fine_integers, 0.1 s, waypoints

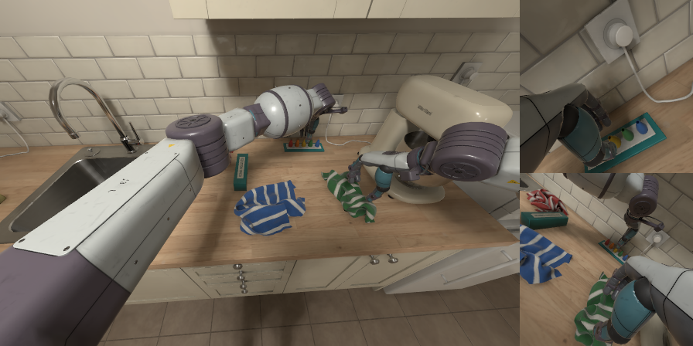R 522 -360 1029, 0 1 -100, 98 17 0, 57, tips 21 19 154, 30 97 154, 6 96 154. L 894 -292 982, 1 0 -100, -100 6 -1, 32, tips 22 -32 153, 30 -84 155, 6 -84 154. Base. Head -5 45. Camera 195 -7 1448, 70 -6 -71, -9 -100 0
52220,-35963,102948,-20113,-23991,-106,5676,2140,1921,15361,2994,9654,15438,571,9620,15423,89395,-29245,98198,-21441,22852,-124,3196,2195,-3193,15296,2976,-8415,15457,567,-8443,15438,0,0,0,-860,7855

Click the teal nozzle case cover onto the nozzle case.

52230,-35966,102930,-20139,-24018,-118,5676,2149,1932,15363,2999,9651,15442,566,9629,15409,88938,-28702,100198,-21437,22860,-101,3182,2183,-3208,15295,2972,-8468,15459,570,-8490,15437,0,10,0,-862,7848
